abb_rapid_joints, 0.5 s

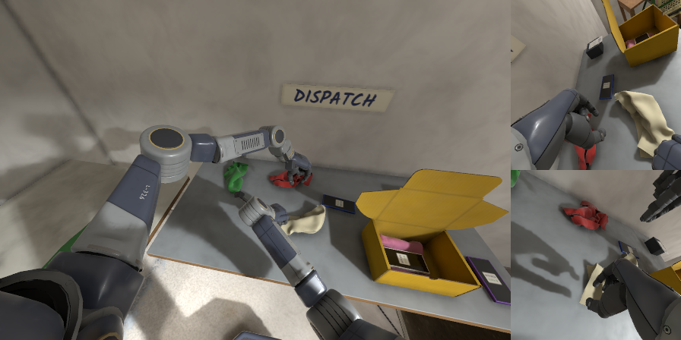R joints -30 34 -18 66 -27 -92 78, 521 19 34, 0 0 -100, 81 -59 0, 14, tips 15 27 125, 15 67 126, 6 44 74, -10 40 66, -22 39 59. L joints 3 92 -111 43 130 -46 -40, 632 -58 176, 0 0 -100, -40 92 0, 15, tips 15 -26 124, 15 -68 126, 7 -43 74, -10 -41 66, -22 -39 60. Torso joints 616. Base. Head 10 42. Camera 117 15 683, 73 13 -67, 17 -98 0
T_ROB_R: MoveAbsJ [-29.5,34.2,-17.8,66.1,-26.7,-92.3,78.4], vmax, fine, tool0;
T_ROB_R: g_MoveTo 13.5;
T_ROB_R: Set_thumb [15.2,26.9,124.6];
T_ROB_R: Set_index [15.0,66.9,125.8];
T_ROB_R: Set_middle [6.3,43.9,74.4];
T_ROB_R: Set_ring [-9.8,40.1,65.9];
T_ROB_R: Set_little [-21.7,39.2,59.4];
T_ROB_L: MoveAbsJ [3.3,92.3,-110.8,43.4,130.4,-46.4,-40.4], vmax, fine, tool0;
T_ROB_L: g_MoveTo 14.9;
T_ROB_L: Set_thumb [14.9,-25.8,124.1];
T_ROB_L: Set_index [15.3,-68.0,125.5];
T_ROB_L: Set_middle [6.5,-43.4,74.0];
T_ROB_L: Set_ring [-10.1,-40.7,65.7];
T_ROB_L: Set_little [-21.6,-39.2,59.8];
Set_torso [615.5];
Set_base [0.0,0.0,0.0];
Set_head [10.0,42.1];

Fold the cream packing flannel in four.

T_ROB_R: MoveAbsJ [-29.2,33.7,-17.7,64.5,-26.8,-90.2,79.2], vmax, fine, tool0;
T_ROB_R: g_MoveTo 14.9;
T_ROB_R: Set_thumb [15.3,26.7,124.7];
T_ROB_R: Set_index [15.0,67.9,125.8];
T_ROB_R: Set_middle [6.2,43.2,74.6];
T_ROB_R: Set_ring [-9.9,40.2,66.0];
T_ROB_R: Set_little [-21.1,39.3,60.0];
T_ROB_L: MoveAbsJ [3.3,92.3,-110.8,43.4,130.4,-46.4,-40.3], vmax, fine, tool0;
T_ROB_L: Set_index [15.2,-67.9,125.5];
T_ROB_L: Set_middle [6.5,-43.7,73.7];
T_ROB_L: Set_ring [-10.2,-40.8,65.4];
T_ROB_L: Set_little [-21.3,-39.2,59.7];
